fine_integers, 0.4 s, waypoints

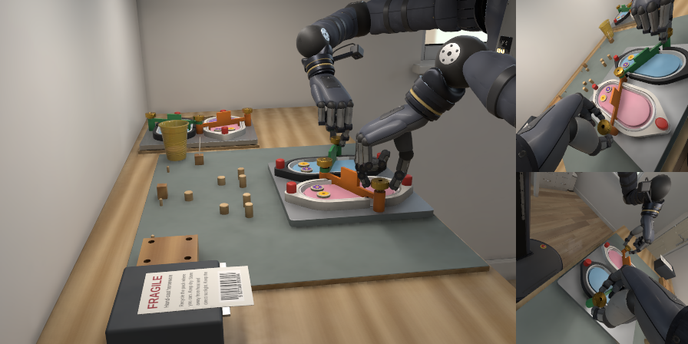R 418 -127 76, 0 0 -100, -20 98 0, 16, tips 15 25 124, 15 69 126, 6 43 74, -10 40 66, -21 39 59. L 417 144 75, 0 0 -100, -91 42 0, 16, tips 16 -25 125, 15 -69 125, 6 -43 74, -10 -40 66, -22 -39 60. Base. Camera 682 869 360, -8 -94 -33, -99 10 -3
41822,-12718,7560,3229,-31227,19,1610,1511,2496,12449,1531,6880,12550,587,4332,7400,-964,4007,6594,-2124,3887,5917,41709,14420,7534,16840,-26473,42,1621,1555,-2504,12455,1522,-6926,12539,616,-4324,7406,-961,-4031,6553,-2173,-3907,5963,0,0,0

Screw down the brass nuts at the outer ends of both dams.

41856,-12635,7592,10929,-29443,-24,0,1504,3430,12295,1624,5971,12376,604,4329,7216,-966,4013,6446,-2132,3920,5861,41768,14431,7529,22998,-21460,45,0,1612,-3374,12290,1621,-6008,12368,616,-4327,7211,-961,-3976,6508,-2070,-3897,5876,0,0,-2
